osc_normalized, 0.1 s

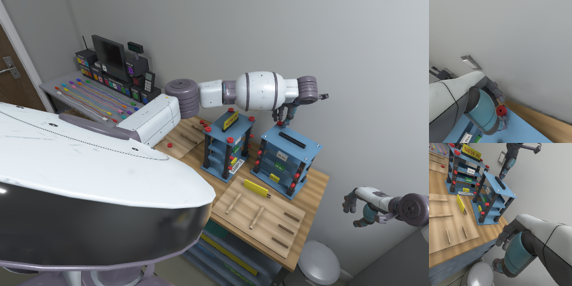R 732 -244 196, 1 0 -100, 67 74 1, 31, tips 22 32 153, 33 84 154, 9 83 154. L 902 193 272, 1 -2 -100, -47 -89 1, 34, tips 21 -31 153, 34 -85 154, 9 -85 154. Base. Camera 68 -180 890, 54 51 -67, 72 -69 5

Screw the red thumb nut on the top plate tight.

[0.000, 0.000, 0.000, 0.000, 0.000, 0.000, 0.48, 0.000, 0.000, 0.000, 0.000, 0.000, 0.000, 0.000, 0.000, 0.000, 0.000, 0.000, 0.000, 0.002, -0.001, 0.250, 0.43, 0.000, 0.000, 0.000, 0.000, 0.000, 0.000, 0.000, 0.000, 0.000, 0.000, 0.000, 0.000]
